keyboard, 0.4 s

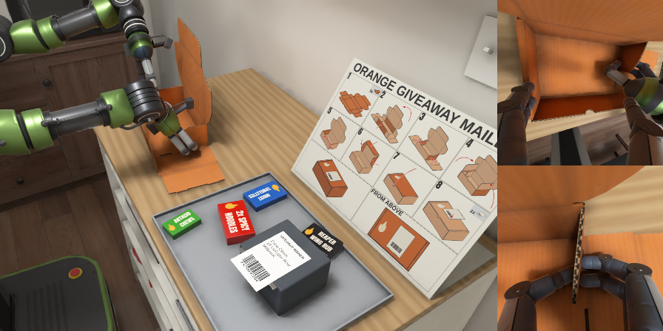R -149 620 867, 46 87 19, 40 -1 -92, 0, tips 0 -9 128, 12 9 130, -12 6 124. L -257 513 979, 16 96 -24, 34 -29 -89, 126, tips 0 75 146, 12 -74 147, -12 -74 146. Base. Camera 624, 0 62 79, 100 -1 0

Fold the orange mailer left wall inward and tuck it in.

R> f1 L> f1
